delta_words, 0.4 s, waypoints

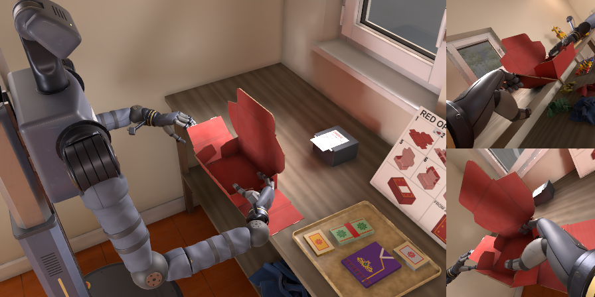R 39 972 1022, -51 16 85, 85 -4 52, 78, tips 23 0 124, 23 92 126, 8 95 125, -10 40 66, -22 39 59. L -181 1003 1318, 70 67 -26, -63 75 23, 54, tips 15 -12 124, 21 -81 125, 4 -81 125, -12 -82 122, -27 -84 109. Base. Camera 1808, -3 63 78, 100 5 0

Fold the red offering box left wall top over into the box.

R right 2 down 8 away 2 tipaway 0 close 57t495542494i499478499m497477497r500500497l501500497 L right 1 tipaway 0 open 1t500500500i499499500m500500500r500500500l500500500 B500500500
